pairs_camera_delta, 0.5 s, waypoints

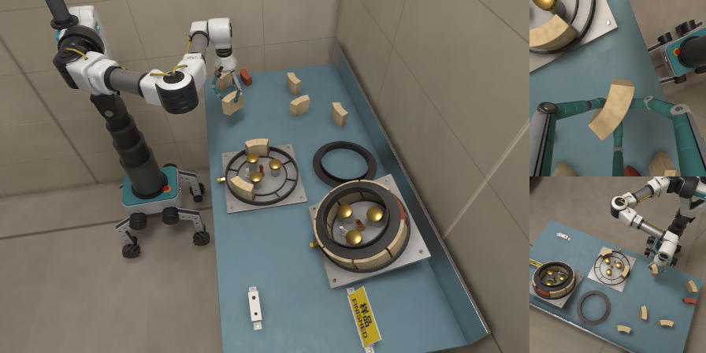R -139 -325 1436, 4 62 79, -69 -55 47, 36, tips 0 -27 199, 19 12 198, -19 12 199. Base. Camera 1086, -4 -62 -78

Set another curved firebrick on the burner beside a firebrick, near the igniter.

position x=+16 y=+121 z=-96 rotation rx=-0.8 ry=-4.1 rz=-5.3 grip=-15 thumb thumb_x=+0 thumb_y=+23 thumb_z=-7 index index_x=-21 index_y=-20 index_z=-10 middle middle_x=+22 middle_y=-20 middle_z=-10
